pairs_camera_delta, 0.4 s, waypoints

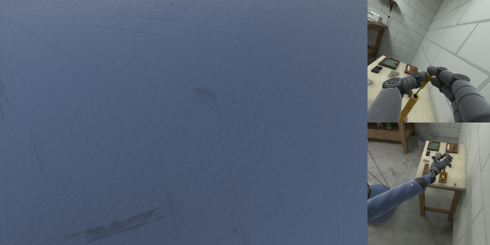R 3 -106 842, -55 -21 81, 69 -66 29, 2, tips 0 -14 176, 15 5 176, -15 16 179. Camera 509, -7 -91 -40

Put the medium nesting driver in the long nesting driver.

position x=-2 y=+7 z=+3 rotation rx=-0.1 ry=+1.5 rz=-4.4 grip=-2 thumb thumb_x=+0 thumb_y=+6 thumb_z=-3 index index_x=+0 index_y=+1 index_z=+0 middle middle_x=+0 middle_y=-12 middle_z=-4
